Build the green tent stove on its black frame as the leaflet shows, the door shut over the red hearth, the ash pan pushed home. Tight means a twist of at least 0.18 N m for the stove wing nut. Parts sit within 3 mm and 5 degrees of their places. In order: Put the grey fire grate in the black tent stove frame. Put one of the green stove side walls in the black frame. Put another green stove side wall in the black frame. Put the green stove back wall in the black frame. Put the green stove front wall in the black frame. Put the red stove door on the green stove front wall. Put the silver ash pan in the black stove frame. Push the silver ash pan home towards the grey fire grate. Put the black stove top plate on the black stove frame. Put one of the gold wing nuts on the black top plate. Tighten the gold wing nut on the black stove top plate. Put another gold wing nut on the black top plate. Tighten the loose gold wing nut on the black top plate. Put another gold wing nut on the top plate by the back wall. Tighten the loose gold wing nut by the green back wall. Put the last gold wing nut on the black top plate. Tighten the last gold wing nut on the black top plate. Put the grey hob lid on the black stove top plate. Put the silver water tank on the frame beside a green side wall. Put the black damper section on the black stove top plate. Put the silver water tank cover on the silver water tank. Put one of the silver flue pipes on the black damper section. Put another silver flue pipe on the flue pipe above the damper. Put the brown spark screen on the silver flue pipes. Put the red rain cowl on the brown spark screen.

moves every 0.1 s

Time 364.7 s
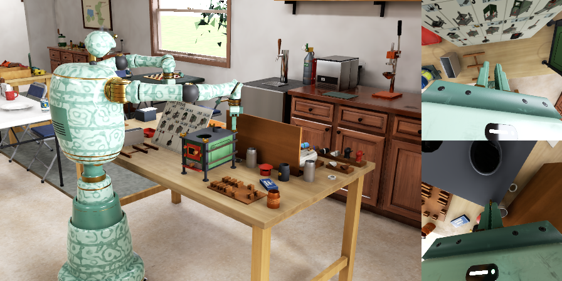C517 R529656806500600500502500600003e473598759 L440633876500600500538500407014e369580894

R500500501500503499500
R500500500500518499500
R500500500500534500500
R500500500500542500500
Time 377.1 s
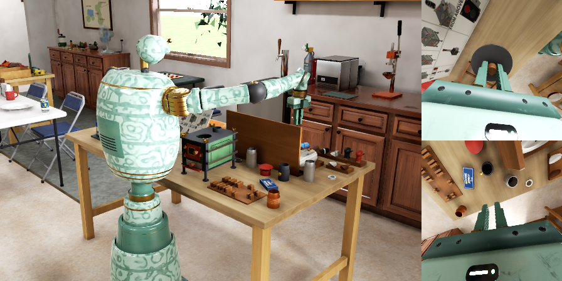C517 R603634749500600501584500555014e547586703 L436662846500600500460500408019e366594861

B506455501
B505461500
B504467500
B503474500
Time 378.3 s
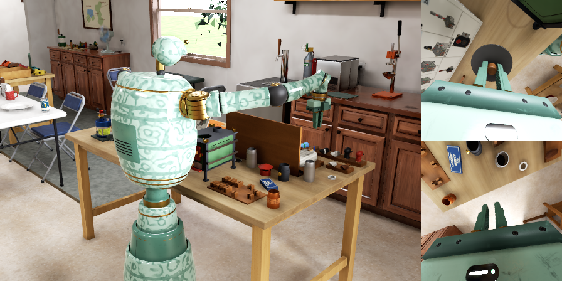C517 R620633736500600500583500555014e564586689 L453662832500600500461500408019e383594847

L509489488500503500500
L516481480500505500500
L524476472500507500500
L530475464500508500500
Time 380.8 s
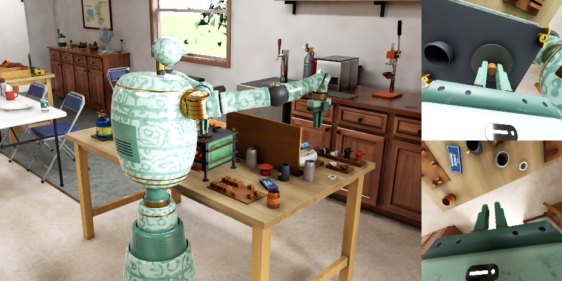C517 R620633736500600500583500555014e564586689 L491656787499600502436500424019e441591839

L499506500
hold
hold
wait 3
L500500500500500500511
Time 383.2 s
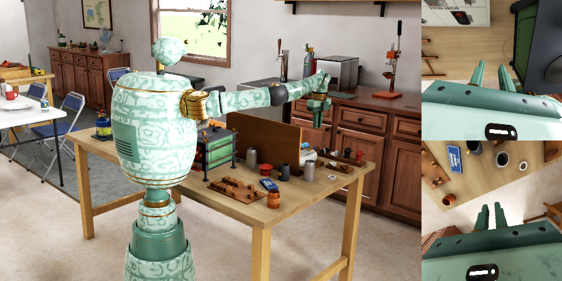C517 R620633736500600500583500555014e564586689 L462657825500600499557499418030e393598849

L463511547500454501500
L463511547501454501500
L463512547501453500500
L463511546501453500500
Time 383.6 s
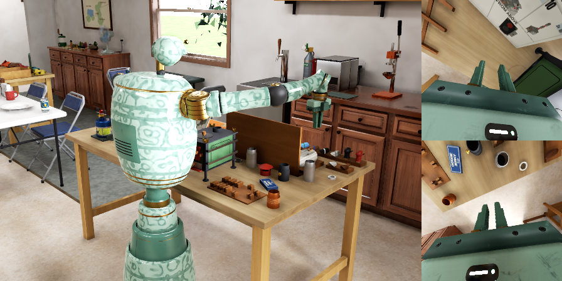C517 R620633736500600500583500555014e564586689 L447662845500600499596500473030e374600844

L463511546501453500500
L461511545501453500500
L460511543500454500500
L459511542500454500500
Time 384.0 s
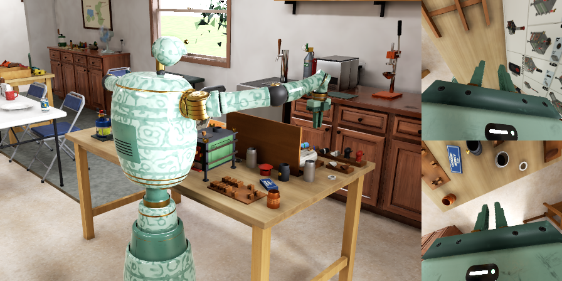C517 R620633736500600500583500555014e564586689 L431667865501600499591500541030e363600839

L458511542501454501500
L456511540501454501500
L455511538501454500500
L453511538501453500500
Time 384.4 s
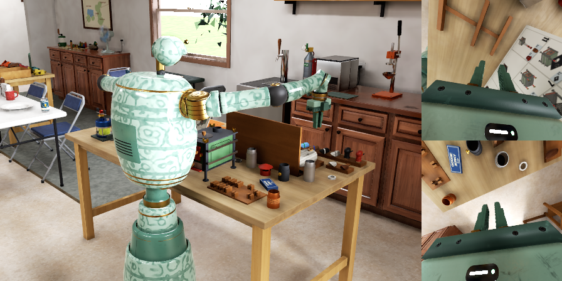C517 R620633736500600500583500555014e564586689 L413672882501600499545500589030e358600836

L452511536501453500500
L452511534501454500500
L452511532501455501500
L455509529500458501500
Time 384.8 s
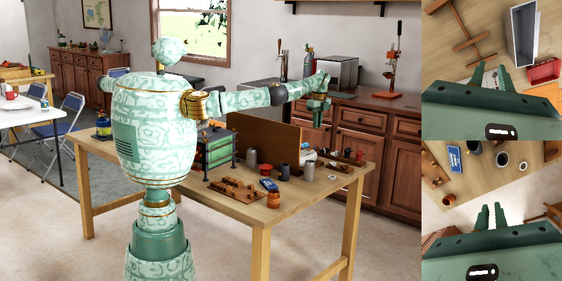C517 R620633736500600500583500555014e564586689 L392677897500600500479500598030e358601836

L462507524500465500500
L474506517501475500500
L485503510501486500500
hold
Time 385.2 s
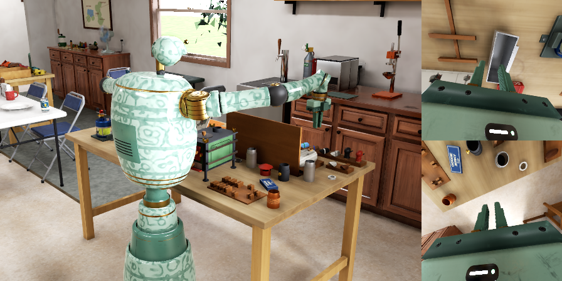C517 R620633736500600500583500555014e564586689 L380680905501600500442501582030e361603838

L499500500500499501500
hold
hold
hold
hold
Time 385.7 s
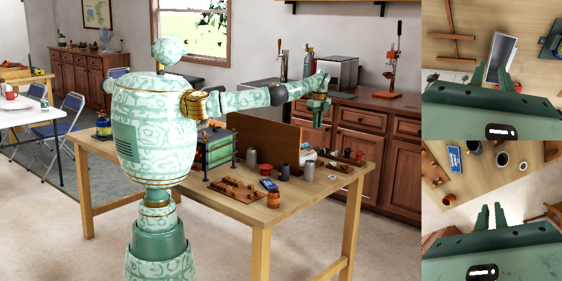C517 R620633736500600500583500555014e564586689 L380680905500600500441500581030e362604838

hold
L502505499500500499494
L504511499
L505519499
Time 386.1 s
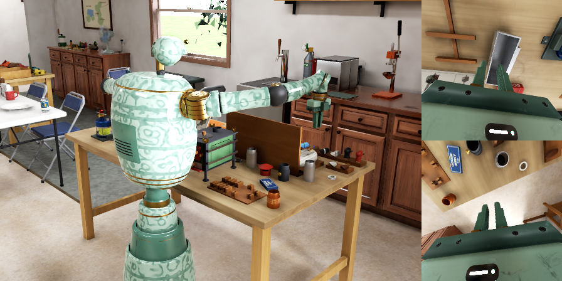C517 R620633736500600500583500555014e564586689 L381683905501600500441501581024e362604838

L504524500
L502526499
L500524500
L499519500
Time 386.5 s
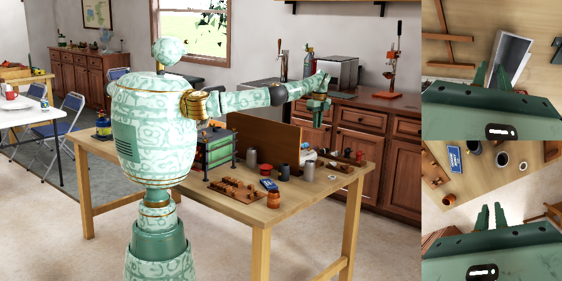C517 R620633736500600500583500555014e564586689 L382694905501600499441501581024e366609840

L500513500
hold
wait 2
L500500499
hold
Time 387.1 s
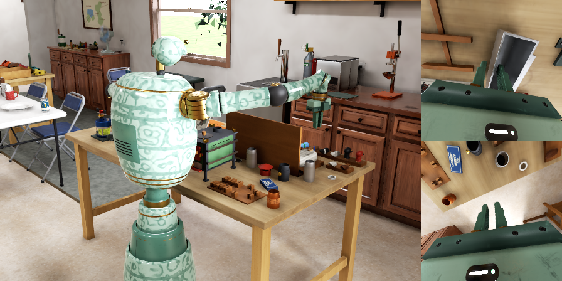C517 R620633736500600500583500555014e564586689 L382697905501600500441501581024e368611840

L500500500500500500476
hold
hold
hold
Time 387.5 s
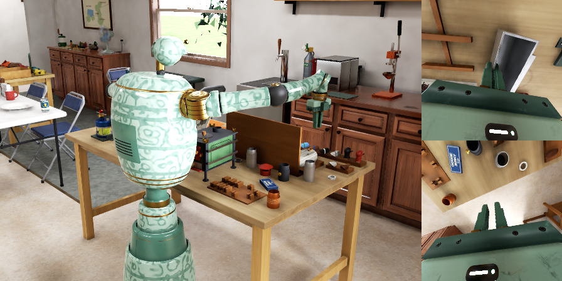C517 R620633736500600500583500555014e564586689 L382697905501600500441501581003e368611840

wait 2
L499498499
L499491499
L500482499500501500500
L505476497500507500500
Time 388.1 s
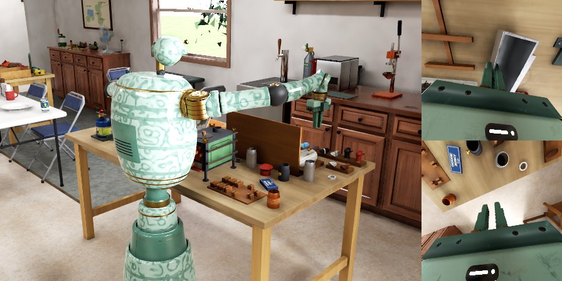C517 R620633736500600500583500555014e564586689 L382694905501600499442501581003e366610840

L510474494501515500500
L518476490501526500500
L524477486500536500500
L529477483499542501500
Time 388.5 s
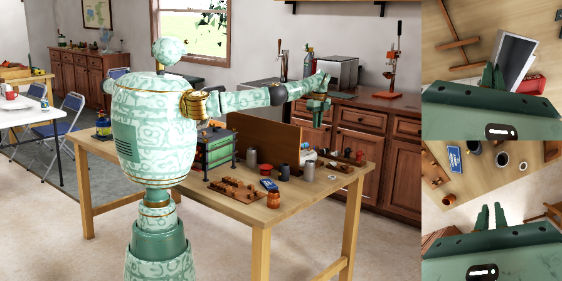C517 R620633736500600500583500555014e564586689 L389684901501600500475500597003e361604837

L531475482500543501500
L530476483500542500500
L529476484500543499500
L529477484499542500500
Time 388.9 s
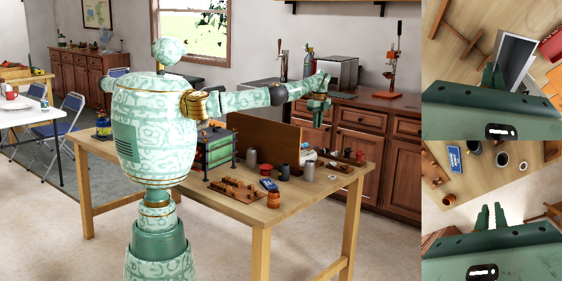C517 R620633736500600500583500555014e564586689 L401674893500600500537500593003e359601836

L531475482500544500500
L531475482500544500500
L528477484500542500500
L528477484500542500500
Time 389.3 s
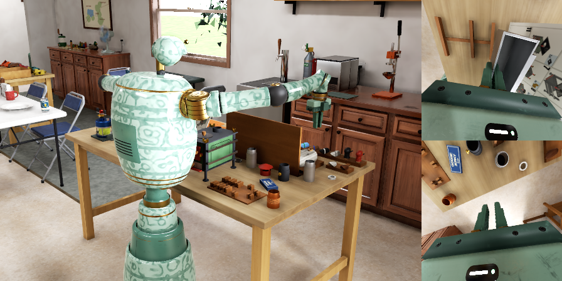C517 R620633736500600500583500555014e564586689 L413664886499600500585500553003e360600837

L530476483500543500500
L531475483500544500500e509494506
L530476483500543500500
L530475483500543500500
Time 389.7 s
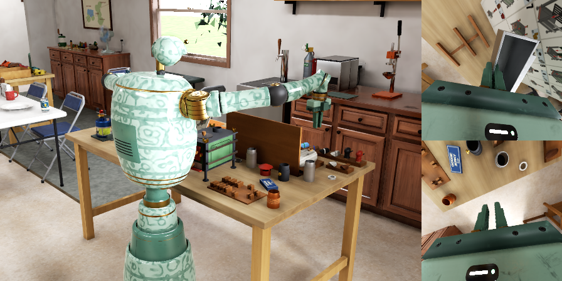C517 R620633736500600500583500555014e564586689 L426654879499600501600501491003e364598840

L529477483499543500500
L529477483499543499500
L529477483500543499500
L530477482500543500500
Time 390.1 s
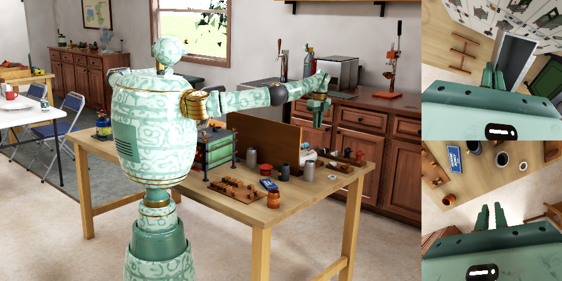C517 R620633736500600500583500555014e564586689 L438645872500600500575500434003e371596843

L531477482500543500500
L530478482500542500500
L530478481500543500500
L530479480499544500500e524483506
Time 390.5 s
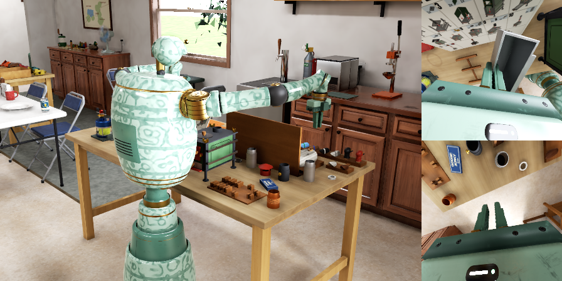C517 R620633736500600500583500555014e564586689 L451635864499600501520501402003e381592846

L530479481499543500500
L530479481500542499500
L531480480500543499500
L530482479500543500500
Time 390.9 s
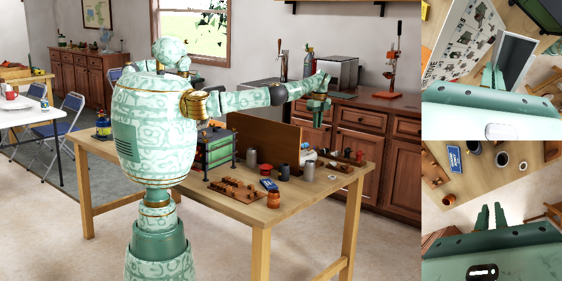C517 R620633736500600500583500555014e564586689 L464627856500600501458501409003e392585848

L530482479500543500500
L531482478500543500500
L531483478500544500500
L531485478500543500500
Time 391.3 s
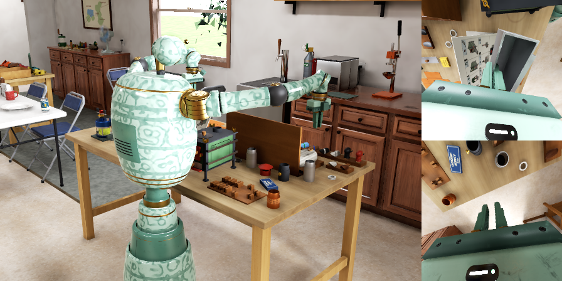C517 R620633736500600500583500555014e564586689 L477620846500600501412501453003e405578847

L530486478500542500500
L531486476500543501500
L531487476500543500500
L531488476500543500500
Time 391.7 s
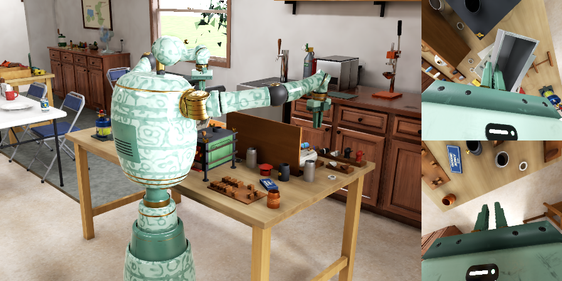C517 R620633736500600500583500555014e564586689 L490615836500600500401500514003e418572844

L529490477500541500500
L526492478500534500500
L524493479500526500500
L527493477501515500500
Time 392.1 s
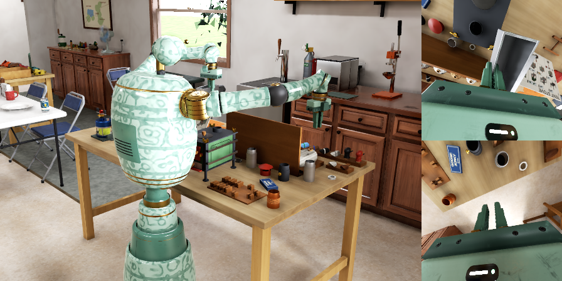C517 R620633736500600500583500555014e564586689 L502612827500600499420500561003e430567839

L533494471
L540497464e542501476
L544500458
L545506455
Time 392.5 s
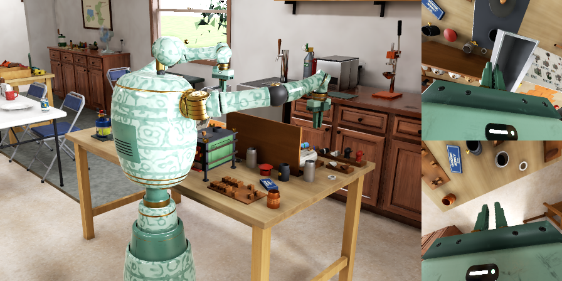C517 R620633736500600500583500555014e564586689 L518611812500600500424500565003e447567828

L543511453
L538520453
L531528455
L523538457
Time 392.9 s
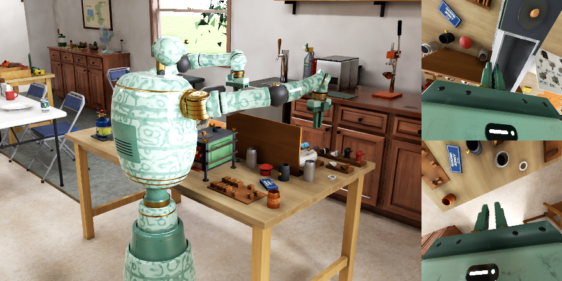C517 R620633736500600500583500555014e564586689 L534620792500600500424500565003e464572812

L515545459
L506551464e514535490
L498556469
L491558474
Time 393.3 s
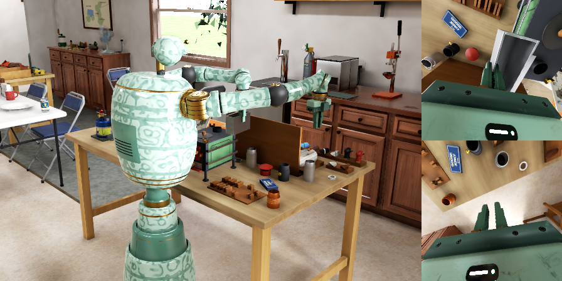C517 R620633736500600500583500555014e564586689 L538641777500600500424500565003e471586807

L487558477
L485554480
L486547484
L488535488
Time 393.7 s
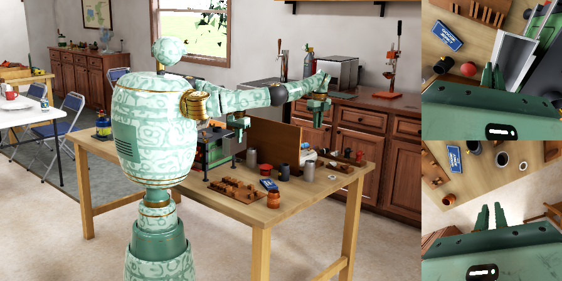C517 R620633736500600500583500555014e564586689 L533665769500600500423500564003e471600807

L492521493
L495510497
L498502499
hold
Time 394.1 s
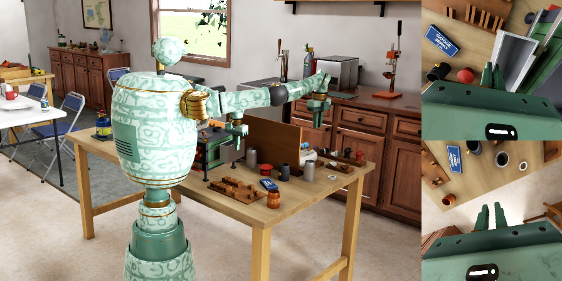C517 R620633736500600500583500555014e564586689 L531671767500600500423500564003e471604807

hold
hold
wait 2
L494499502
L489500505500501501500
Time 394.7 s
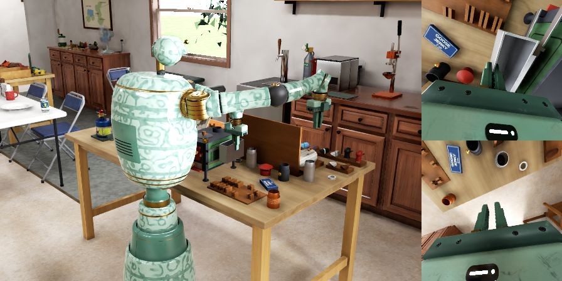C517 R620633735500600500583500555014e564586689 L529671767500600500423500564003e471603808

L487501506
L489501505
L491500505500500501500e495504508
L493500504e496504506
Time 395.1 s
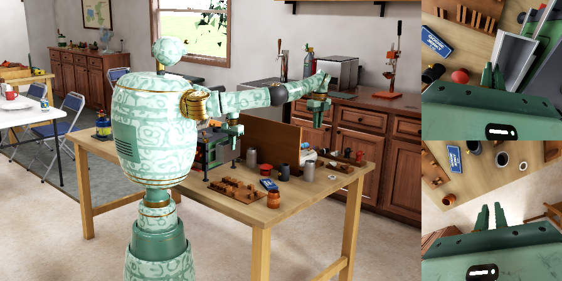C517 R620633736500600500583500555014e564586689 L525672770499600500424499565003e468604812

L496502502
L499503501
L499505500
L499506500
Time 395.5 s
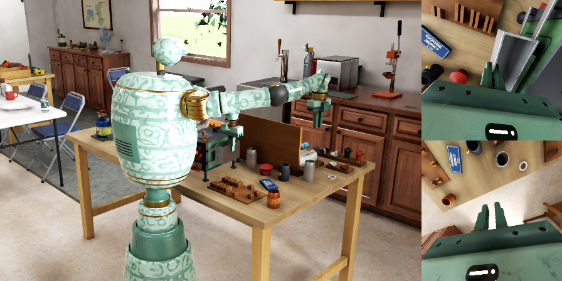C517 R620633736500600500583500555014e564586689 L525674770499600500424500565003e467606813

L499506500
L499504500
hold
hold
L499499500
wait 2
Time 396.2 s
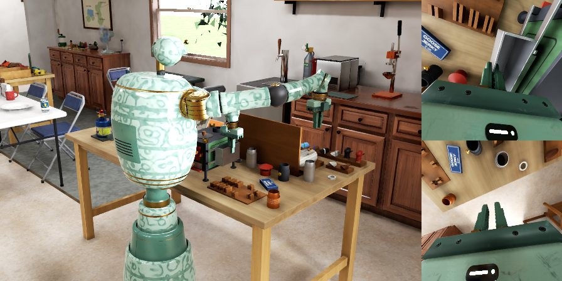C517 R620633736500600500583500555014e564586689 L525676770499600500424499565003e467607813

R494505501500493500540 L499500500500500500511
R487513503500485500540 L499499500
R478524505500474500540 L499492500
R471534507500465500522 L500483500
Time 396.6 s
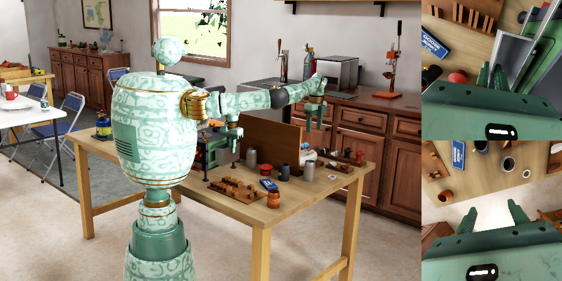C517 R615639737500600500570500571072e565589684 L525675770499600500424499565014e467606813

R467541510500458500500 L500473500
R467543515500455500500 L499467500
R469545520500454501500 L493466505
R472545523500454501500 L486469513
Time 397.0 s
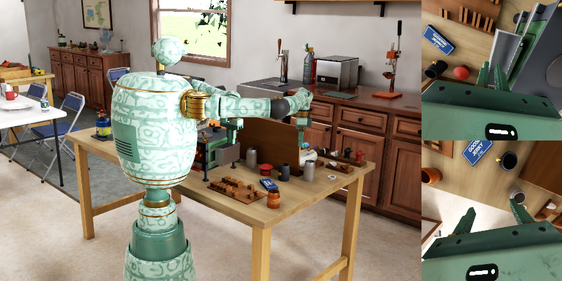C517 R602657743500600500514500599076e565598680 L524662771499600500424499565014e467598815

R476546528500453500500 L475469522
R481544531500454500500 L466469530e470483534
R485542532500456500500 L459471536
R488537531500460500500 L456476539
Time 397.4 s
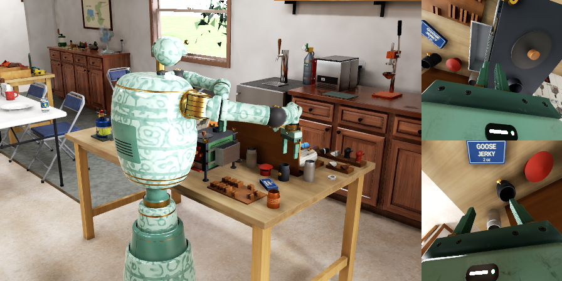C517 R593677756500600500449500586076e564610690 L511650783500600500424500565014e454590829

R492527524500470500500 L454483540
R495518516501480500500e495508518 L451491541
R499508508501490499500 L452501541
L452509541
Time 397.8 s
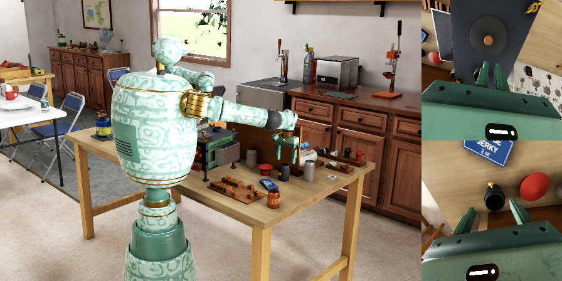C517 R591685763500600500424500564076e562614699 L492645801500600500424500565014e432586843

L453517540
R500499499 L454523540e442515514
L455527539500500501500
L457529537
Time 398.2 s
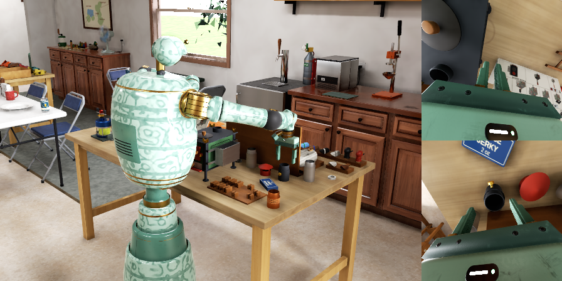C517 R591686763500600500423500564076e562614698 L473654818500600500424500565014e408591849

L457529537
L457529537
L457529537
L458528537
